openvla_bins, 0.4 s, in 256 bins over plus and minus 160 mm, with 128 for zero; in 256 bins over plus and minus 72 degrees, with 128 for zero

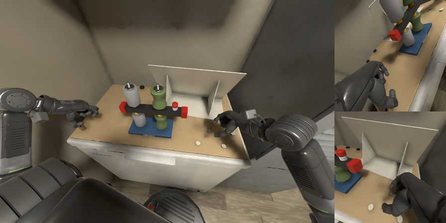R 206 71 472, -48 54 70, 15 -73 67, 32, tips 16 15 124, 15 79 125, 6 43 74, -10 40 66, -22 39 59. L -361 43 515, 2 68 73, -62 58 -52, 25, tips 16 -19 107, 16 -75 108, 6 -43 74, -10 -40 66, -22 -39 59. Base. Head 23 44. Camera 1359, -2 -68 -73

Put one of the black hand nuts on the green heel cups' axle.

128 128 128 128 128 128 84 128 128 128 128 128 128 128 128 128 128 128 128 128 128 128 128 128 128 128 128 128 102 129 136 138 128 116 139 127 122 147 128 128 128 128 128 128 128 128 128 128 128
